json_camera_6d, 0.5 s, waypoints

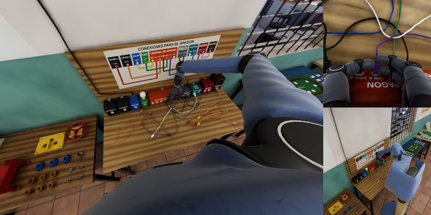R 124 -66 1088, -8 69 72, -93 20 -30, 7, tips 0 -18 158, 15 8 160, -15 14 160. Base. Head -20 54. Camera 884, 0 -58 -81
{"arm": {"position": [0.124, -0.066, 1.088], "rotation": [0.348, 0.697, -0.627, -0.934, 0.197, -0.298], "gripper": 0.007, "thumb": [0.000, -0.018, 0.158], "index": [0.015, 0.008, 0.160], "middle": [-0.015, 0.014, 0.160]}, "base": [0.000, 0.000, 0.000], "head": [-0.349, 0.944]}

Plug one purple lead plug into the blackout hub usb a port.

{"arm": {"position": [0.119, -0.074, 1.094], "rotation": [0.346, 0.700, -0.625, -0.935, 0.198, -0.295], "gripper": 0.000, "thumb": [0.000, -0.008, 0.153], "index": [0.015, 0.000, 0.155], "middle": [-0.015, 0.005, 0.155]}, "base": [0.000, 0.000, 0.000], "head": [-0.349, 0.943]}
